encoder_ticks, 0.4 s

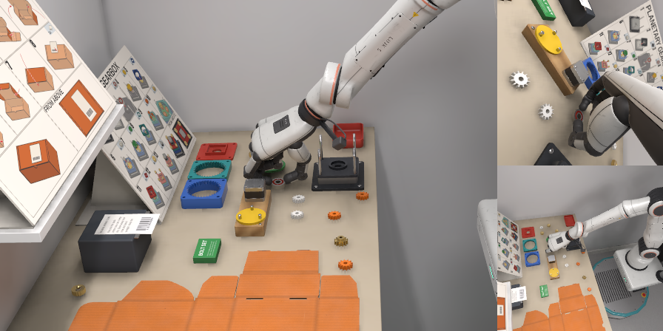R joints 22 13 123 74 6 -114, 609 -207 810, 8 -35 -93, 98 17 2, 11, tips 25 42 155, 25 88 157, 9 61 94, -14 58 84, -31 58 76. Torso joints 405. Base. Camera 423 1433 1677, 13 -89 -44, -99 -11 -9
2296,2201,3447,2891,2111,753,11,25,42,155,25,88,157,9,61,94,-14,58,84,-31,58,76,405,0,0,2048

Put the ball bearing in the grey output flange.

2296,2161,3436,2463,2146,1167,0,25,48,153,26,83,155,9,63,90,-15,59,80,-30,59,73,405,0,0,2048
